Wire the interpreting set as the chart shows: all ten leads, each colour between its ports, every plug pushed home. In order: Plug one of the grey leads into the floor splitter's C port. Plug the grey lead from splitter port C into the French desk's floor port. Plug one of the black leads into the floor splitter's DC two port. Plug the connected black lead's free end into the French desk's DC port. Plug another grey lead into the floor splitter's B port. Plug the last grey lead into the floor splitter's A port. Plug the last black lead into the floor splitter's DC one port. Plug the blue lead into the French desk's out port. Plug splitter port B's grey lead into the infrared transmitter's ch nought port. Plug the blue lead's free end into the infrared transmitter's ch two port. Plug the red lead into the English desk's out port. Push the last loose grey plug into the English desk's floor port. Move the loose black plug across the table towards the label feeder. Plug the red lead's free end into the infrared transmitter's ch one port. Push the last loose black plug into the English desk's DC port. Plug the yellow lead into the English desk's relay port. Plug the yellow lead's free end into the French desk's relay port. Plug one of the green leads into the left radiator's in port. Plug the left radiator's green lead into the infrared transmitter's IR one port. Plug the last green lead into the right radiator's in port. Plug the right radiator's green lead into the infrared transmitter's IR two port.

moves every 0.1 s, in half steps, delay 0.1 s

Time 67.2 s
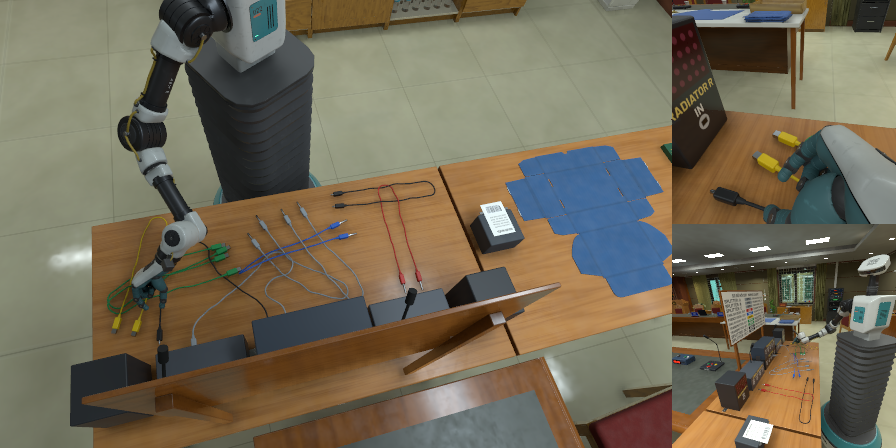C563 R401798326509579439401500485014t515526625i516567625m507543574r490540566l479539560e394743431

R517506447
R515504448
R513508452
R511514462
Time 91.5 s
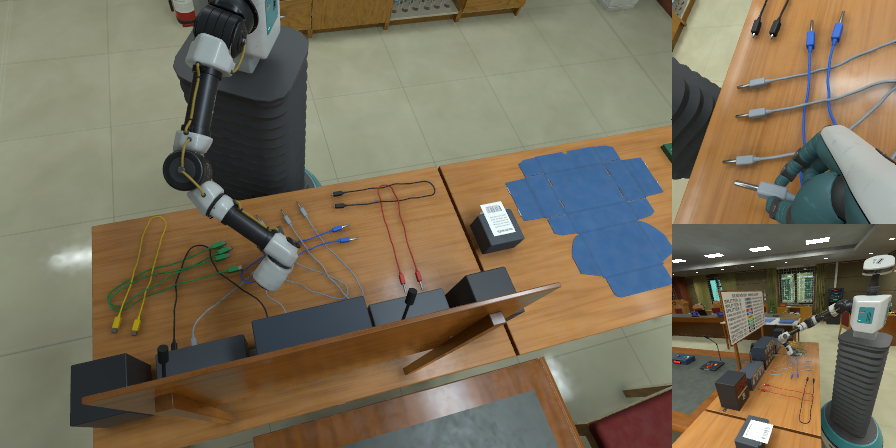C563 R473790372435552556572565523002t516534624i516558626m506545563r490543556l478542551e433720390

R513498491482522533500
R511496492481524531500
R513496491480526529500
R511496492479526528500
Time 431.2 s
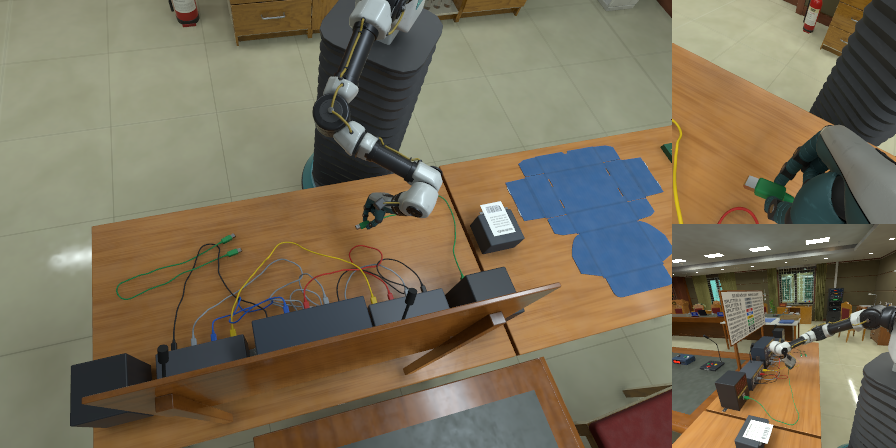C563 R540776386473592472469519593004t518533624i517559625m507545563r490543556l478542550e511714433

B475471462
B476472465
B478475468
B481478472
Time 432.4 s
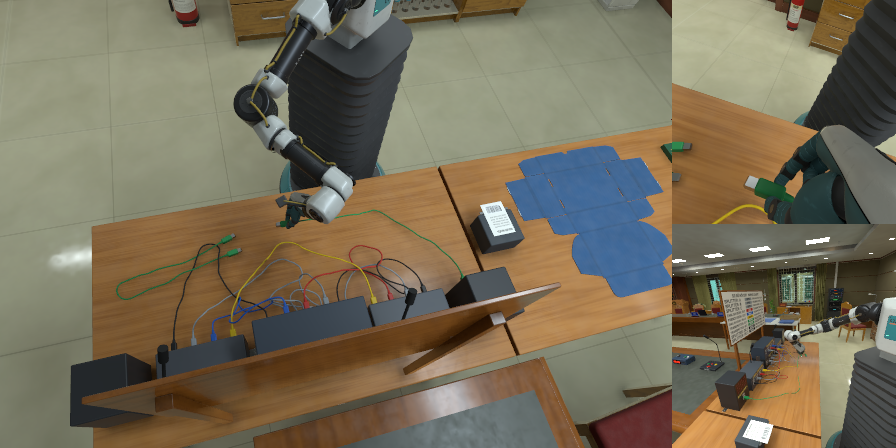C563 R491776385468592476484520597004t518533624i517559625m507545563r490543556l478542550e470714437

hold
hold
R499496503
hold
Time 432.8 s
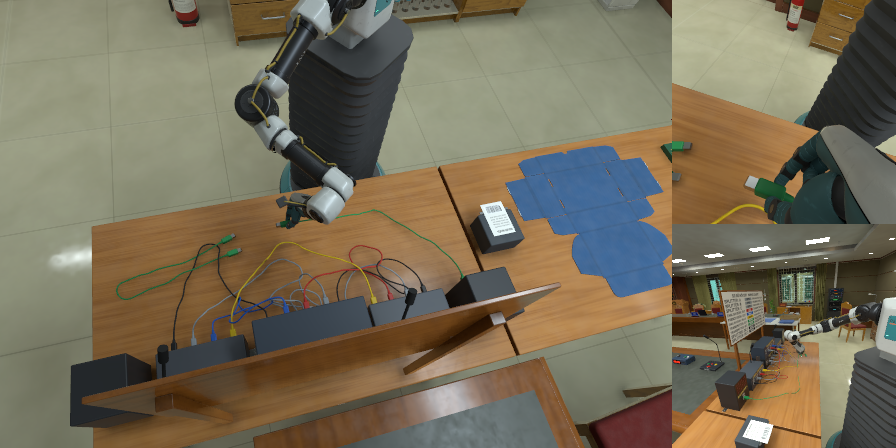C563 R491776385468592476485520597004t518533624i517559625m507545563r490543556l478542550e470714437

hold
hold
hold
R521490500495500496500
R546482497489500492500
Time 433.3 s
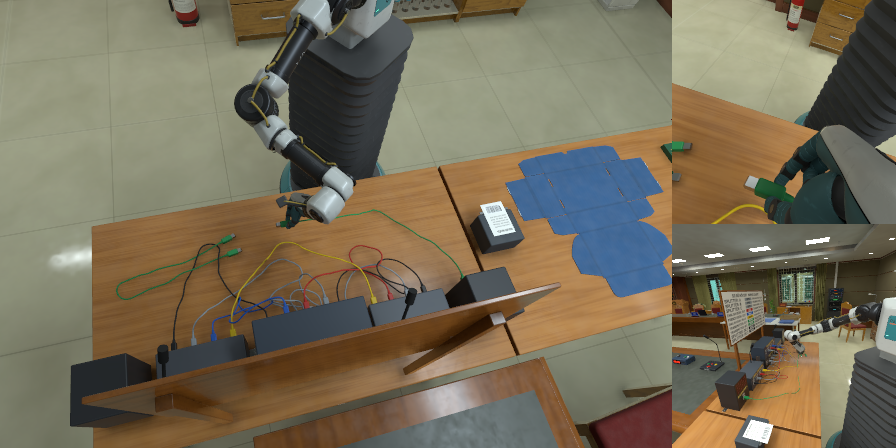C563 R493775385469592474485522596004t518533624i517559625m507545563r490543556l478542550e470713436

R577472494482500487500
R596468493480502484500
R609460491475504479500
R613454490472508479500
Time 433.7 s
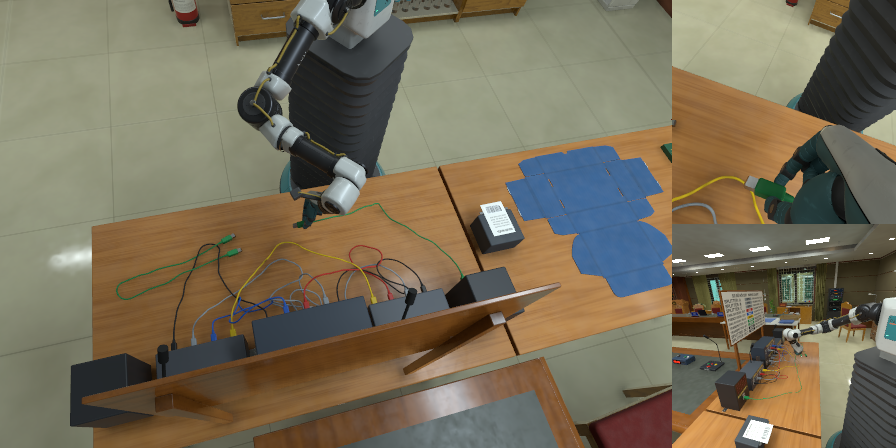C563 R509770383477590464488534593004t518533624i517559625m507545563r490543556l478542550e474717436

R611448490471512477500
R607446492471518477500
R597444495471524477500t501515495
R584446500475528479500
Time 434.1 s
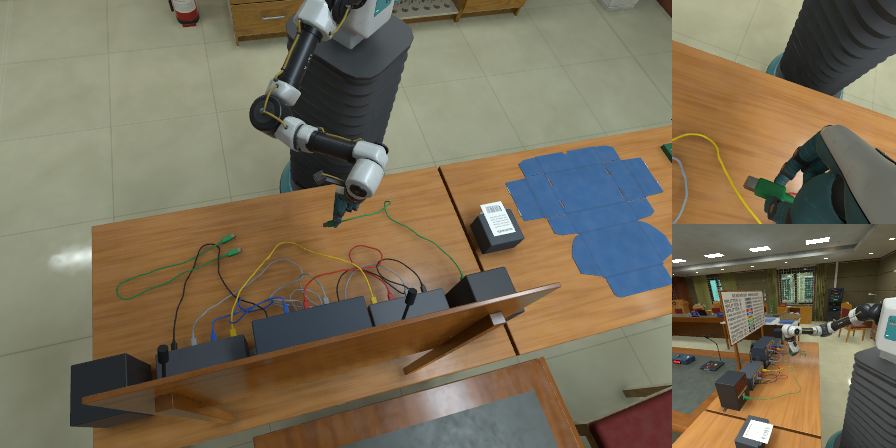C563 R531759381485584448507553584004t518533624i517559625m507545563r490543556l478542550e481722435

R565452503481532481500
R551460506485538485500
R533470507490540490500
R521480509494542494500
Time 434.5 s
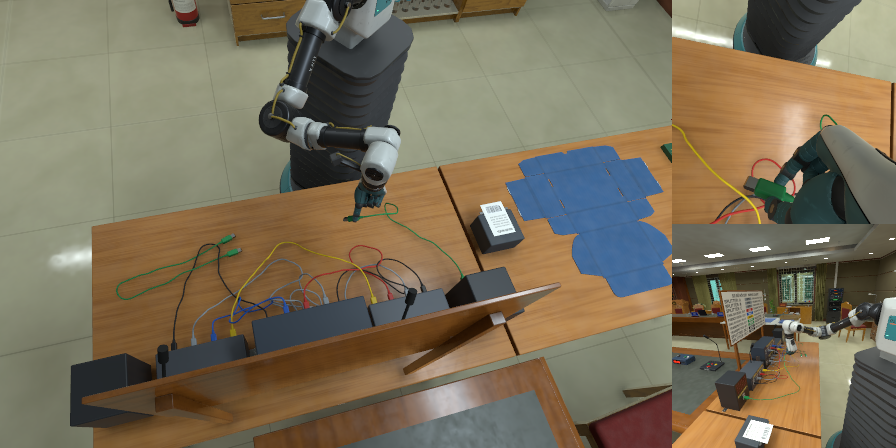C563 R539753381481581445529559575004t518533624i517559625m507545563r490543556l478542550e487724434

R508486511498542496500
R505492513499544498500
R500494513501544497500
R500496512502544499500
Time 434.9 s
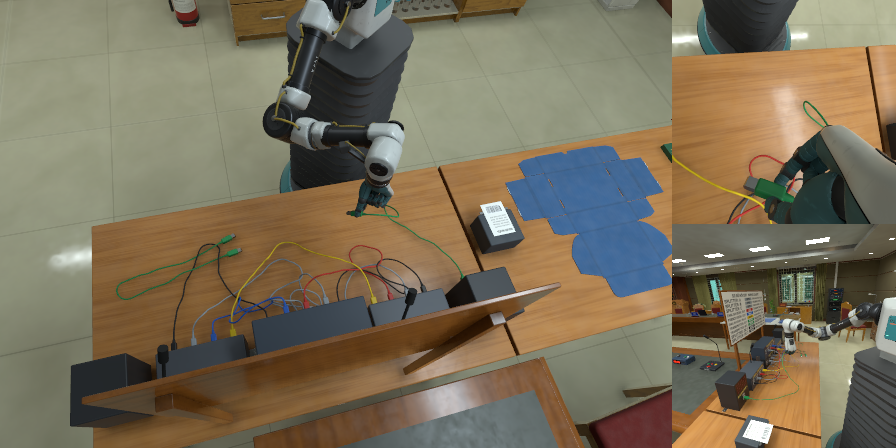C563 R540752383467581451550558564004t517533624i517559625m507545563r490543556l478542550e488725434

R497496511502544499500
R500498512502542499500
R500498513502544499500
R500496513503544501500
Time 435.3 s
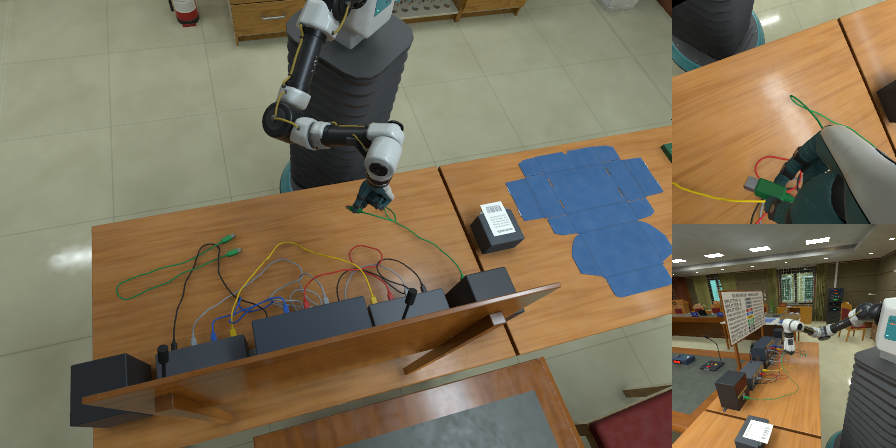C563 R539752385456582463567557548004t517533624i517559625m507545563r490543556l478542550e488725434

R502496512503544501500
R502496512500544500500
R502498512500542500500
R502498512500542500500
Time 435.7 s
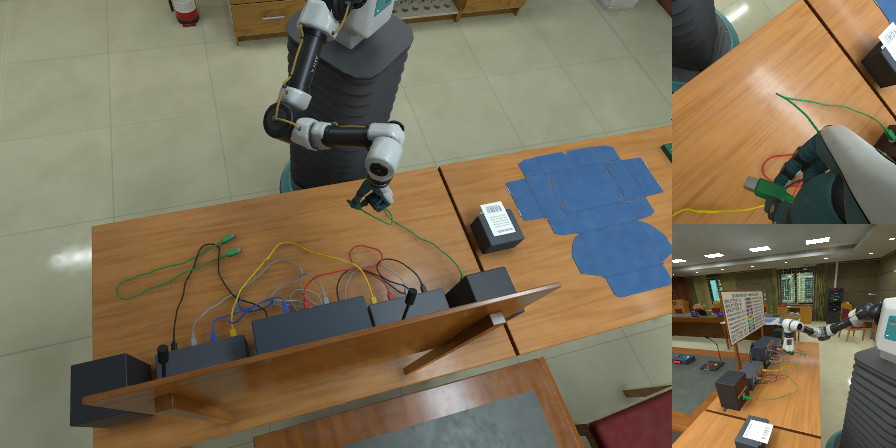C563 R538752388447582479578557527004t517533624i517559625m507545563r490543556l478542550e488725434

R504496511502544499500
R507496512502544499500
R507496512503544501500
R507498512503544501500
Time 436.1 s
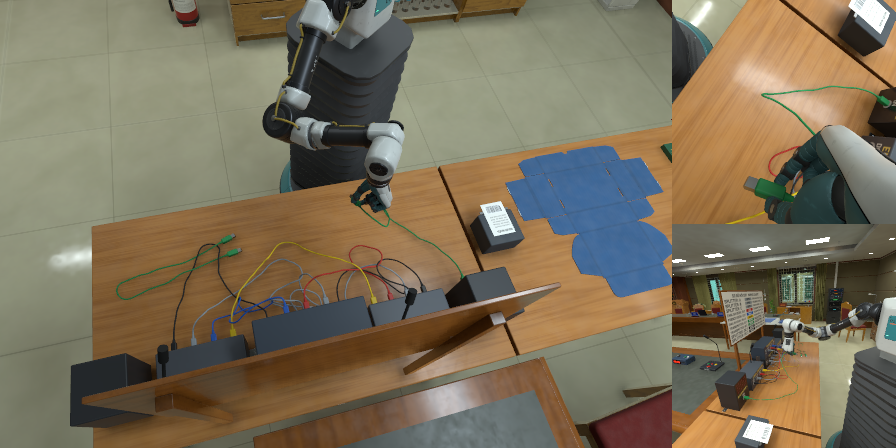C563 R539752391443582496582557505004t517533624i517559625m507545563r490543556l478542550e488725434

R508496510502544499500
R508496510502542499500
R508496510502542499500
R508496510502544499500
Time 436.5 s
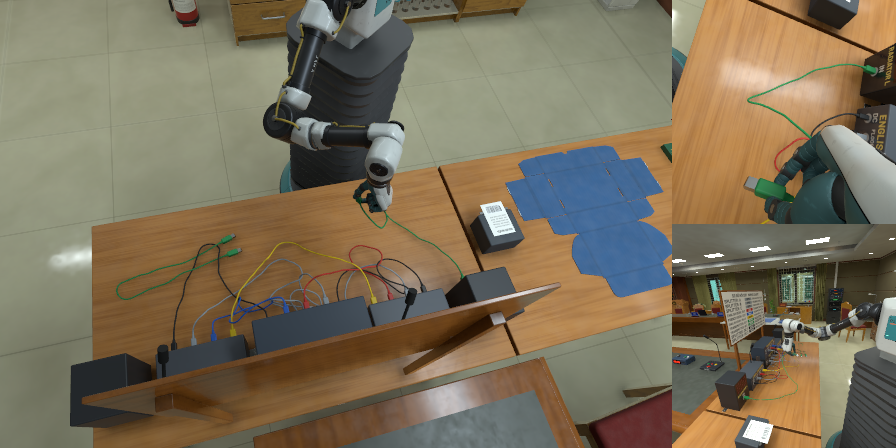C563 R540752393445582513581557483004t517533624i517559625m507545563r490543556l478542550e488725434

R509496509500544500500
R511496508501544502500
R511498508503544501500
R510496506502544499500
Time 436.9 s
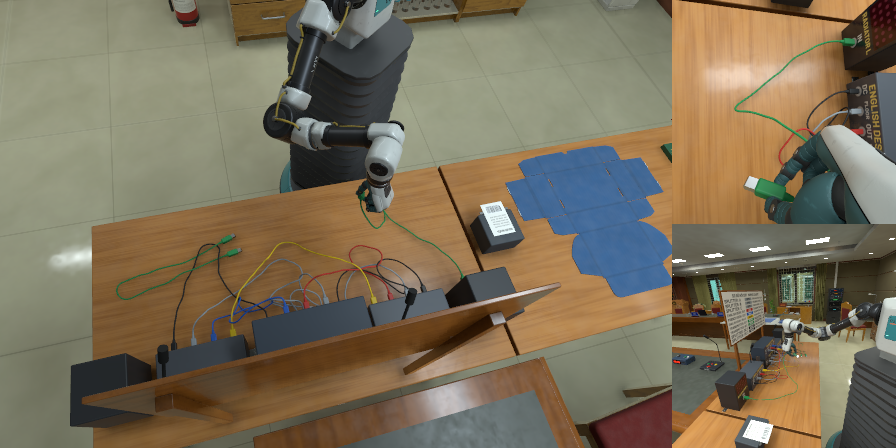C563 R542751395451582529572557461004t517533624i517559625m507545563r490543556l478542550e489725434

R510496506502544499500
R510496506502544499500
R510496506502544499500
R512496505500544500500
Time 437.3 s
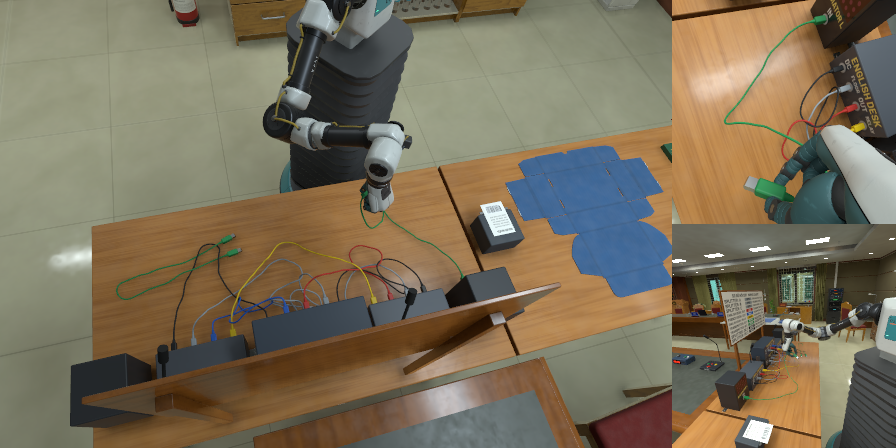C563 R545751396464582544556557440004t517533624i517559625m507545563r490543556l478542550e488724434

R512496505501544502500
R513498502503542501500
R512496500502542499500
R512496500502544499500
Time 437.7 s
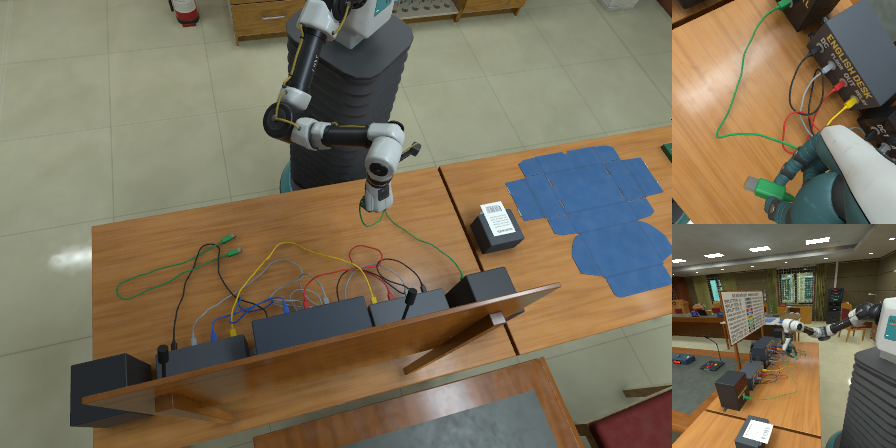C563 R547751396475581553540558429004t517533624i517559625m507545563r490543556l478542550e488725434

R510496501502544499500
R509498500502540499500
R507496501500528500500
hold
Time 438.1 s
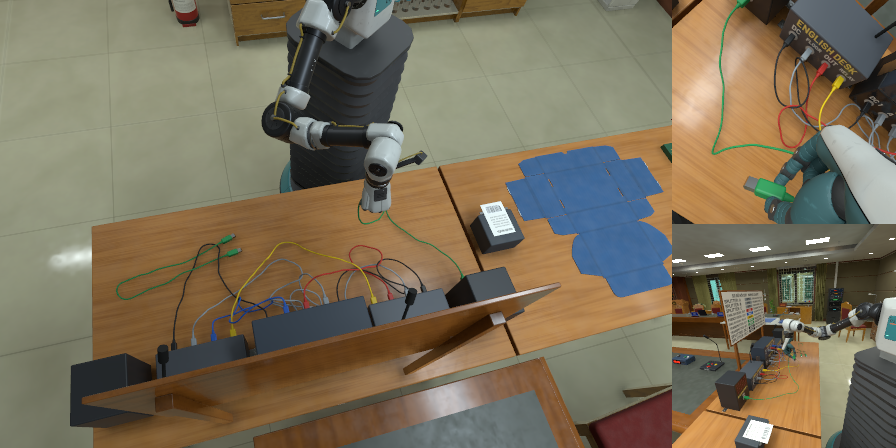C563 R549751396491581558520559421004t517533624i517559625m507545563r490543556l478542550e487724434

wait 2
R501498502
hold
R503498501500508500500
R505498497500524500500
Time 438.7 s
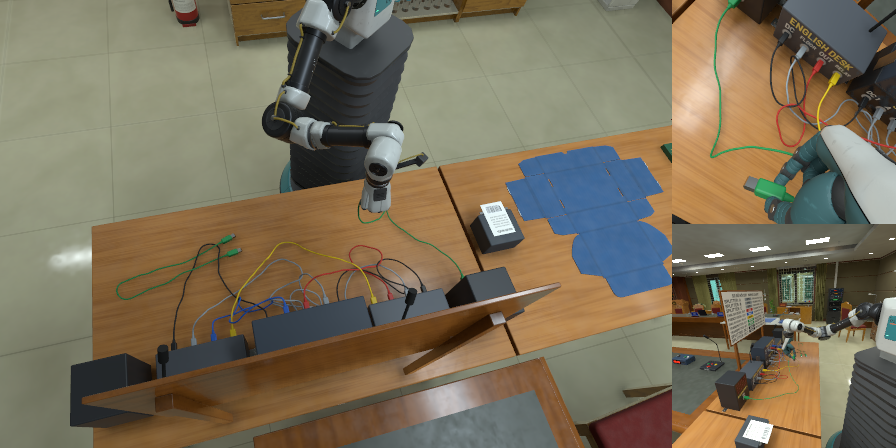C563 R549751396491581558519559421004t517533624i517559625m507545563r490543556l478542550e487725434

R508498493500538500500
R506500490498544501500
R505500484496544502500
R502504478494544501500
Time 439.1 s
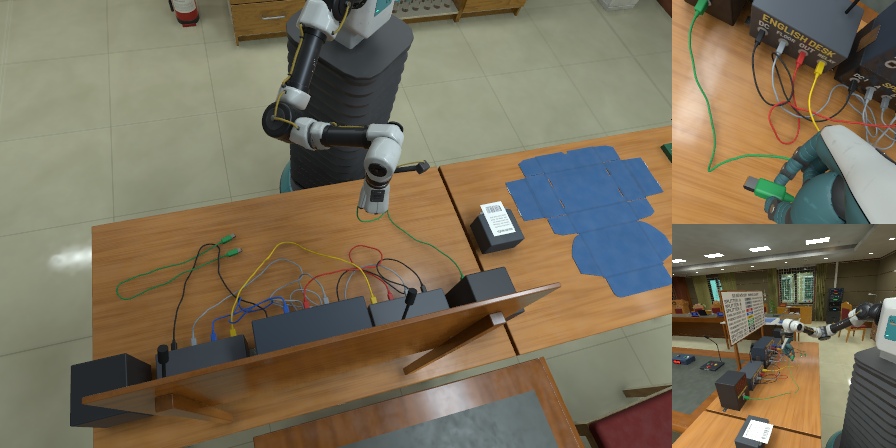C563 R551752394506581558497558419004t517533624i517559625m507545563r490543556l478542550e488725434

R500504475494542501500
R496506472491542500500
R493506470489542501500
R489508467488542502500
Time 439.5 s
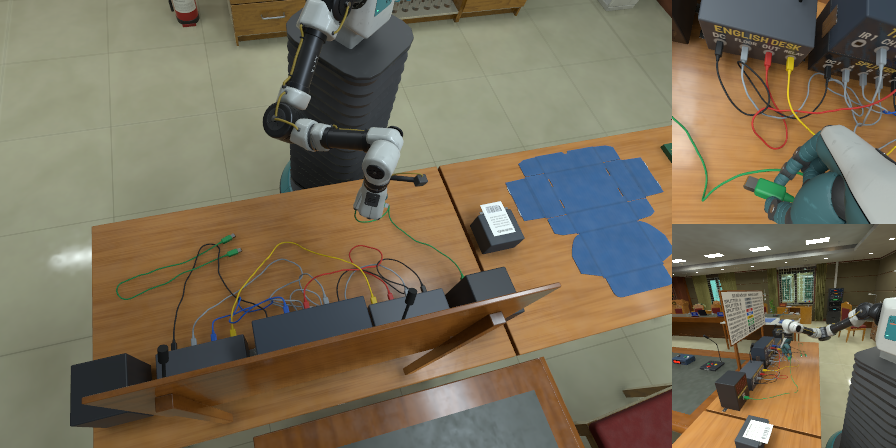C563 R551754387523585548472553420003t517533624i517559625m507545563r490543556l478542550e488725434

R485510465486542503500
R483510461486542503500
R482510459484540504500t502515495i501484494
R480508459481540503500
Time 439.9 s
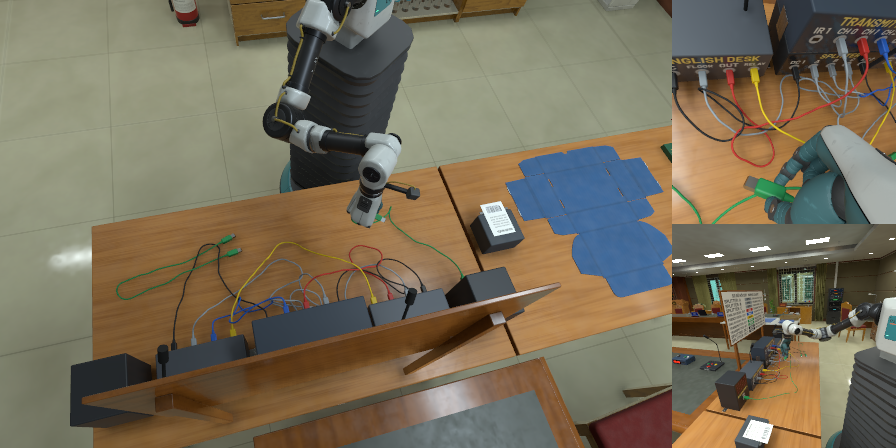C563 R548756379532589532450545426003t518533624i516559625m507545563r490543556l478542550e488727435

R477510458480540504500
R471510459480540504500
R469508460478538505500
R467506461476536506500
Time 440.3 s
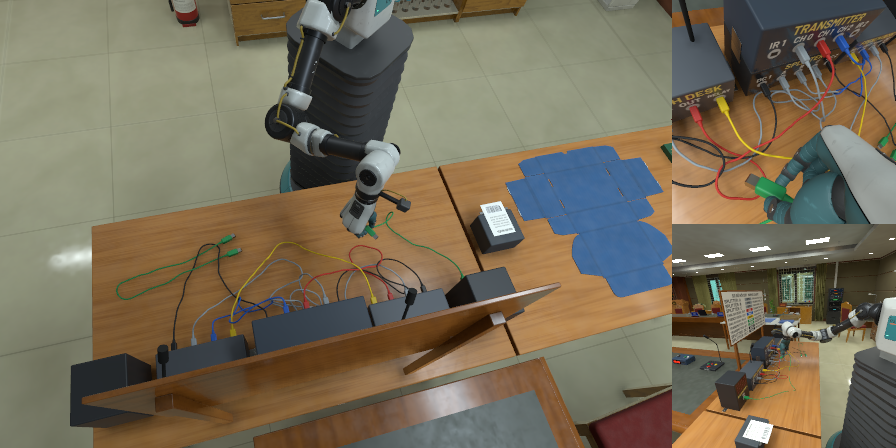C563 R542759370535593511431534436003t518533624i516559625m507545563r490543556l478542550e489729437

R467506461476536506500t501516495i503483494
R464506463475536509500t500515495i502485494
R462504464474534510500
R460502465474532510500t500516494i503483493
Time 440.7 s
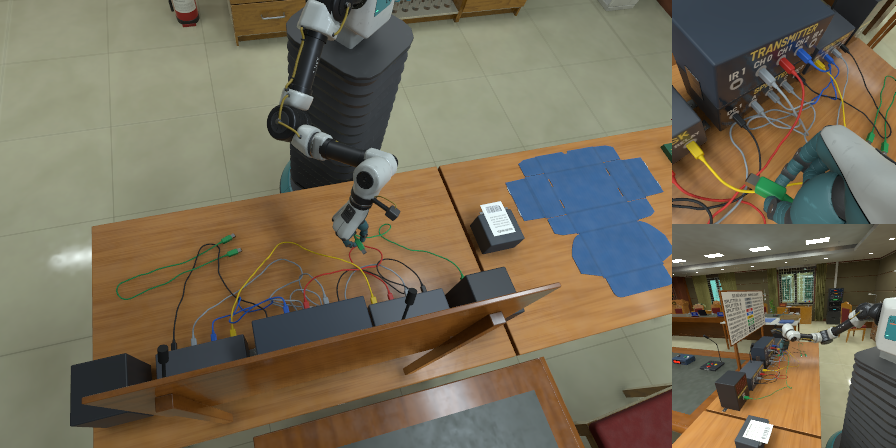C563 R536760362531595491418522448003t518533624i516559625m507545563r490543556l478542550e491732439

R458502466472532511500t501520493i504480492
R457500467470532512500t500518494i503481493
R464504458470530512500t500516495i503483493
R472510445474526510500t500519493i502479491
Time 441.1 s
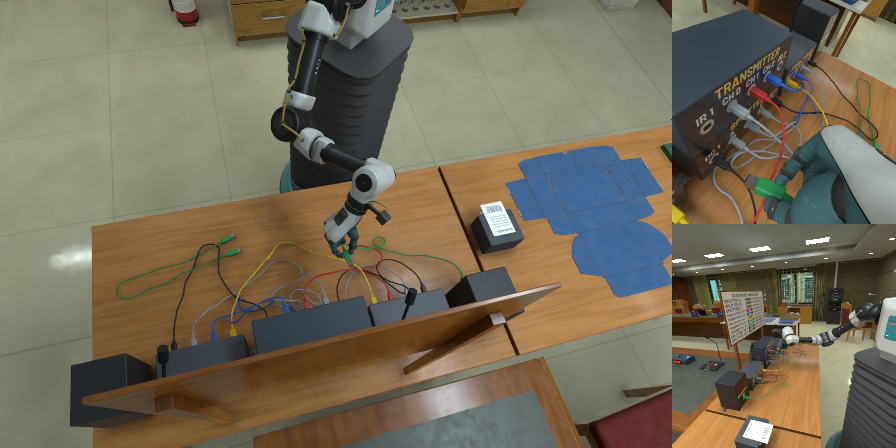C563 R527761353519592466407506464003t518533624i516559625m507545563r490543556l478542550e493735441

R487520434481518508500t500516495i503483493
R501524431489510504500t501520493i504480492
R511524437t501523491i505477490
R515520448t501527489i505474487
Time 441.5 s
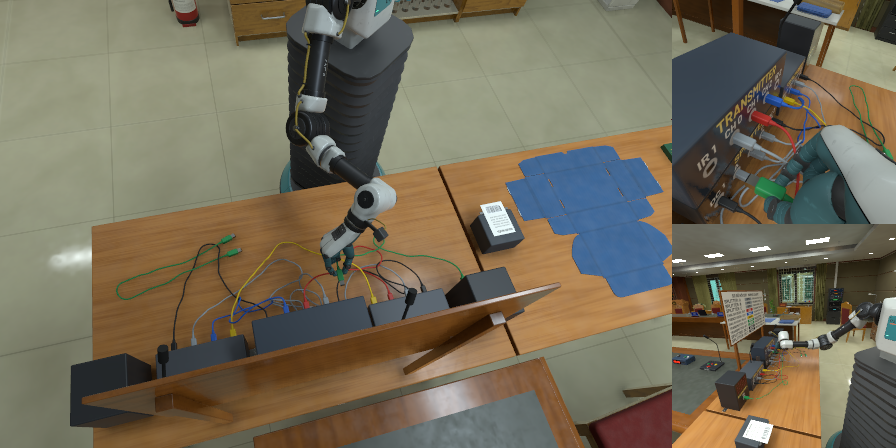C563 R526765341515590459405502470003t518533624i516558625m507545563r490543556l478542550e506736439

R513514466t501530487i505471485
R507504485t502532485i507468483
hold
Rt501525490i505474488m500500499
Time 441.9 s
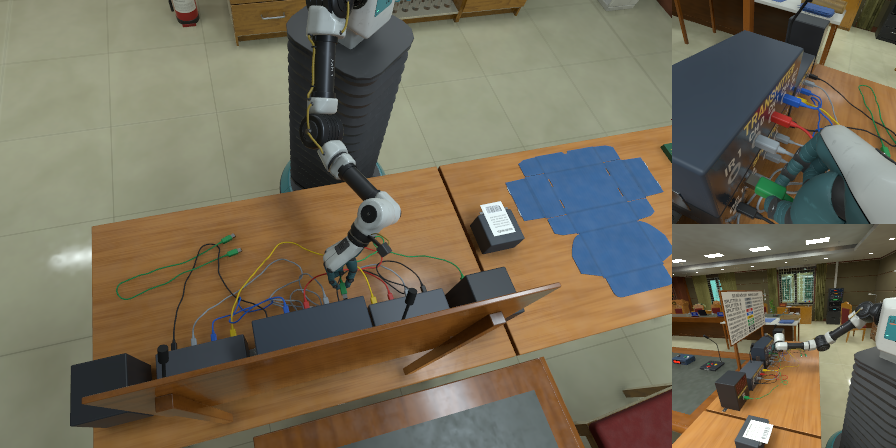C563 R528768336515590459405502470003t518534624i516558625m507545563r490543556l478542550e512735437

Rt499517494i503482492r500501499
Rt499514495i503485494
hold
R498496501
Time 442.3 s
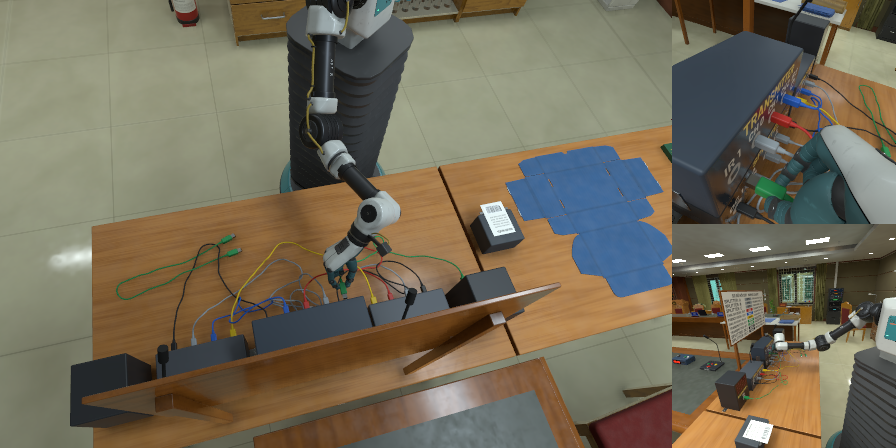C563 R528768336515590459405502470003t518533624i516559625m507545562r490544555l478542550e512735437

R496496502
hold
hold
hold
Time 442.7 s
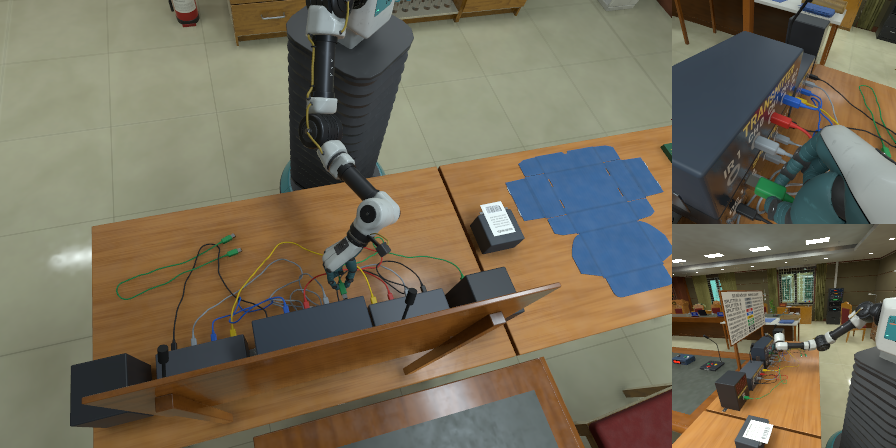C563 R527768336515590459405502470003t518533624i517559625m507545562r490544555l478542550e511735437

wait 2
R503496494505502504500
R506494485506504506500
R511492483506504506500
R508494486505504504500
R506496490
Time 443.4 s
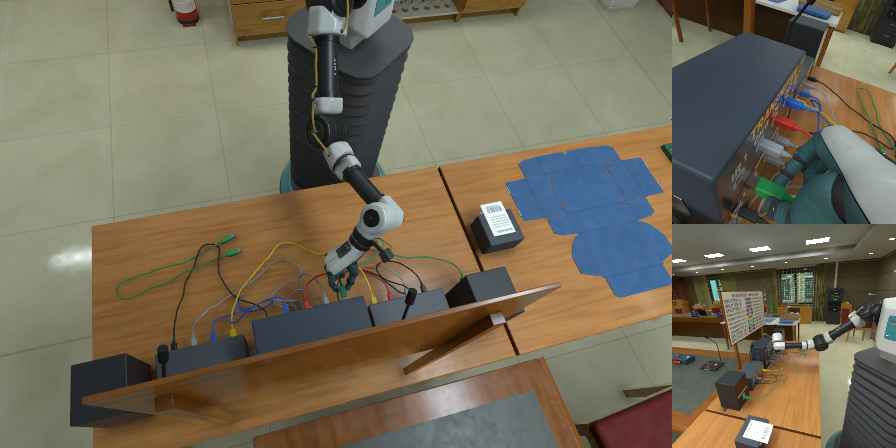C563 R529767333511592462404500472003t518533624i517559625m507545562r490544555l478542550e519731434

R502496492
R500494496
hold
hold
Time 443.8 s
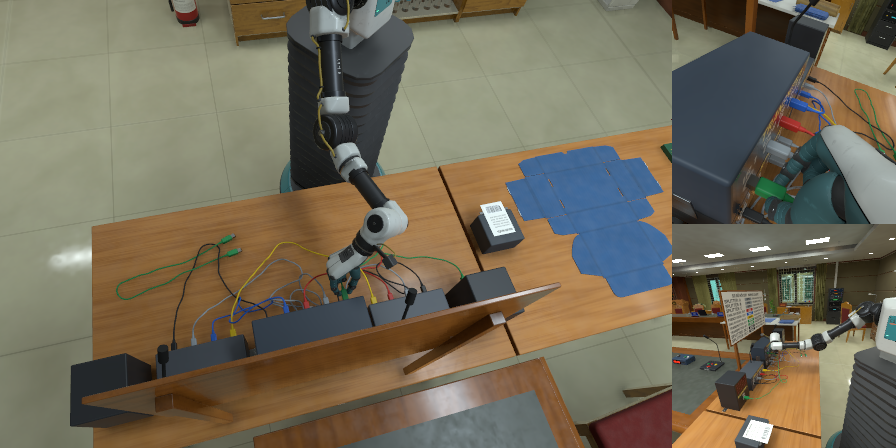C563 R529767331510592463404500473003t517533624i517559625m507545562r490544555l478542550e521730433

hold
R504496498
R509494495t499515495i502483493m500500501r500500501
R511494492t500518494i503480492
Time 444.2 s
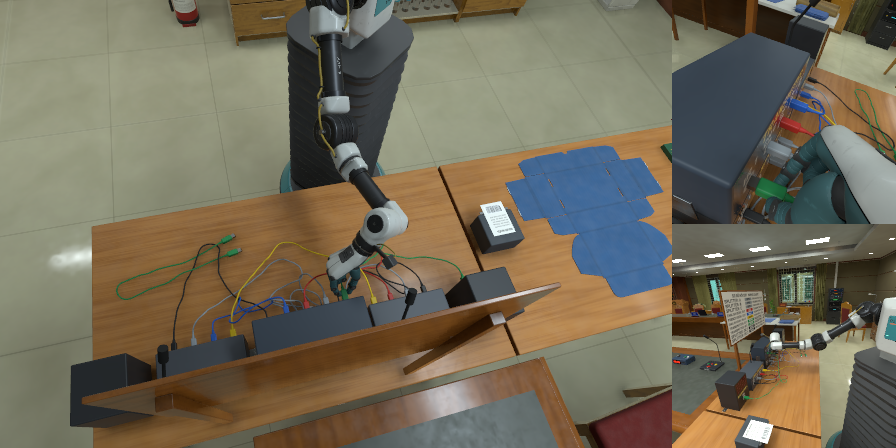C563 R529767331510592463404500473003t516534624i516559625m507545562r490544555l478542550e522729433

R511494492t501521492i504477490
R512496489t503524491i505474488
R509496488t504527489i505471486
R510496485t505530487i506469484
